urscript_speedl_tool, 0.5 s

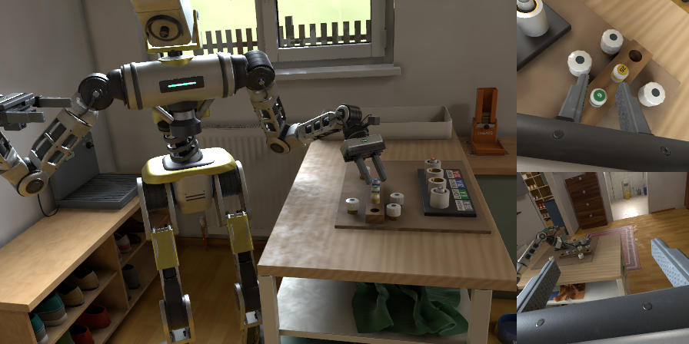R -460 211 1018, 99 7 -11, -11 1 -99, 110. L 274 515 1220, 22 68 -70, -95 0 -30, 34. Base. Camera 599, -3 36 93, 100 9 0

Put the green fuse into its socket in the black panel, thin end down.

speedl(in_tool([0.000, 0.000, 0.000, 0.00, 0.00, 0.00]), a=5) # right
rq_move(0) # right
speedl(in_tool([-0.027, -0.001, 0.023, -0.01, 0.00, 0.01]), a=5) # left
rq_move(176) # left
set_base([0.000, 0.000, 0.000])
